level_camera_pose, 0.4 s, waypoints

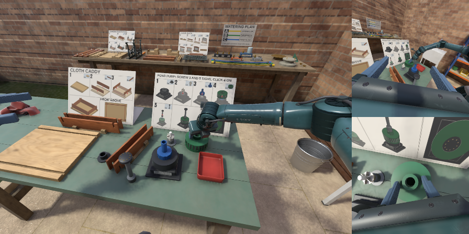R 102 477 513, -9 90 43, 97 -1 23, 58. L -399 198 320, 89 7 46, 46 -2 -89, 110. Base. Camera 1340, 0 59 81, 100 0 0
R525619378491590543597499523058 L400549330589507546546498411110 B500500500

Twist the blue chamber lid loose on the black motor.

R525616378491590543597499523060
